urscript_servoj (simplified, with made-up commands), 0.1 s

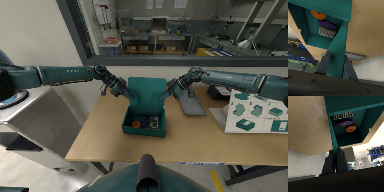R joints 94 40 -104 84 -46 51 -63, 529 -81 168, 1 71 -71, -100 2 0, 7. L joints 99 38 -114 82 -35 50 -72, 534 82 169, -1 -71 -71, 100 -1 0, 29. Torso joints 448. Base. Head 2 40. Camera 114 2 526, 77 2 -64, 3 -100 0
right: servoj([1.6361, 0.7048, -1.8198, 1.4743, -0.7973, 0.8957, -1.1074])
right: rq_move(238)
left: servoj([1.7363, 0.6572, -1.9850, 1.4264, -0.6138, 0.8781, -1.2525])
left: rq_move(188)
set_torso([0.448])
set_base([0.000, 0.000, 0.0000])
set_head([0.0285, 0.6975])

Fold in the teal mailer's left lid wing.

right: servoj([1.6349, 0.7039, -1.8193, 1.4732, -0.7965, 0.8959, -1.1089])
left: servoj([1.7361, 0.6503, -1.9847, 1.4259, -0.6149, 0.8732, -1.2461])
left: rq_move(223)
set_base([0.000, 0.000, 0.0002])
set_head([0.0287, 0.6964])
